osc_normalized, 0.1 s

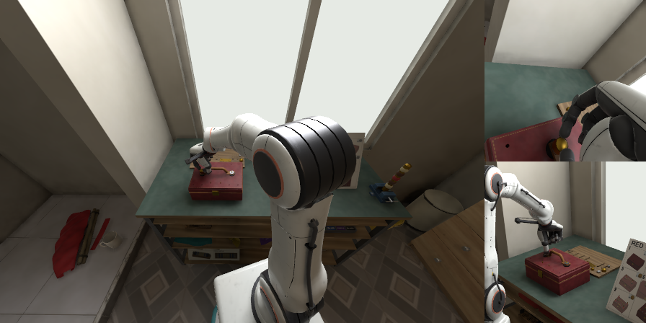R 630 150 123, 2 1 -100, 93 37 3, 4, tips 17 48 155, 32 83 158, 9 63 99, -14 59 88, -31 58 79. Base. Camera 21 132 709, 70 -22 -67, -30 -95 0

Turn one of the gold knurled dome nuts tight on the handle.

[0.000, 0.000, 0.000, 0.000, 0.000, 0.000, 1.00, 0.007, 0.001, 0.003, -0.006, 0.001, 0.003, 0.000, 0.000, 0.000, 0.000, 0.000, 0.000, 0.000, 0.000, 0.000, 0.000, 0.000, 0.000]
